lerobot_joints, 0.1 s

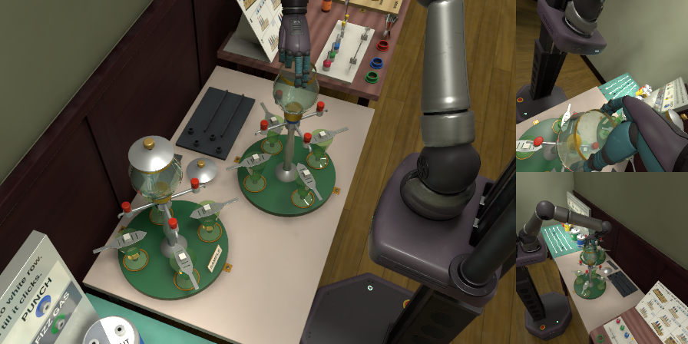R joints 53 46 40 72 -3 98 -136, 467 -189 457, 0 -1 -100, -50 87 -1, 84, tips 14 -4 125, 24 95 127, 6 96 125, -10 40 61, -21 39 55. Torso joints 857. Base. Camera 143 721 1335, 25 -53 -81, -89 -45 2
{"j1.pos": 53.4, "j2.pos": 45.9, "j3.pos": 40.0, "j4.pos": 72.3, "j5.pos": -3.0, "j6.pos": 97.7, "j7.pos": -135.5, "grip.pos": 88, "thumb_x.pos": 14.1, "thumb_y.pos": -3.8, "thumb_z.pos": 125.3, "index_x.pos": 24.3, "index_y.pos": 95.3, "index_z.pos": 126.6, "middle_x.pos": 6.4, "middle_y.pos": 96.0, "middle_z.pos": 125.4, "ring_x.pos": -9.7, "ring_y.pos": 40.2, "ring_z.pos": 61.3, "little_x.pos": -20.6, "little_y.pos": 38.9, "little_z.pos": 55.5, "t1.pos": 856.7, "forward.pos": 0.0, "left.pos": 0.0, "turn_left.pos": 0.0}

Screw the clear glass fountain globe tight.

{"j1.pos": 60.9, "j2.pos": 38.8, "j3.pos": 37.1, "j4.pos": 82.9, "j5.pos": 12.1, "j6.pos": 79.4, "j7.pos": -115.6, "grip.pos": 73, "thumb_x.pos": 15.7, "thumb_y.pos": 28.5, "thumb_z.pos": 126.9, "index_x.pos": 22.9, "index_y.pos": 80.7, "index_z.pos": 128.4, "middle_x.pos": 6.4, "middle_y.pos": 80.5, "middle_z.pos": 124.7, "ring_x.pos": -9.7, "ring_y.pos": 40.2, "ring_z.pos": 58.3, "little_x.pos": -20.6, "little_y.pos": 38.9, "little_z.pos": 53.5, "t1.pos": 856.6, "forward.pos": -0.1, "left.pos": 0.1, "turn_left.pos": 0.0}
